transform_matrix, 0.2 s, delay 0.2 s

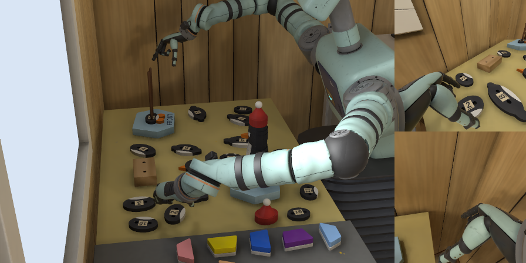R 617 -413 152, 36 35 -87, 70 -71 0, 57, tips 13 -8 104, 13 86 105, 5 37 62. L 615 293 47, -14 -52 -84, -97 26 0, 49, tips 12 3 105, 13 -81 105, 5 -37 62. Base. Camera 625 1424 805, -6 -89 -45, -100 8 -2
right matrix: 0.615 0.704 0.355 0.617 0.611 -0.710 0.351 -0.413 0.499 0.001 -0.867 0.152; gripper: 0.057; thumb: 0.013 -0.008 0.104; index: 0.013 0.086 0.105; middle: 0.005 0.037 0.062
left matrix: -0.220 -0.965 -0.143 0.615 -0.812 0.262 -0.521 0.293 0.540 0.002 -0.842 0.047; gripper: 0.049; thumb: 0.012 0.003 0.105; index: 0.013 -0.081 0.105; middle: 0.005 -0.037 0.062
base: 0.000 0.000 0.000

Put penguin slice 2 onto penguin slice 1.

right matrix: 0.615 0.704 0.355 0.617 0.610 -0.710 0.351 -0.413 0.499 0.001 -0.866 0.152; thumb: 0.013 -0.009 0.104; index: 0.013 0.087 0.104
left matrix: -0.175 -0.974 -0.144 0.615 -0.759 0.226 -0.610 0.294 0.627 0.003 -0.779 0.027; gripper: 0.050
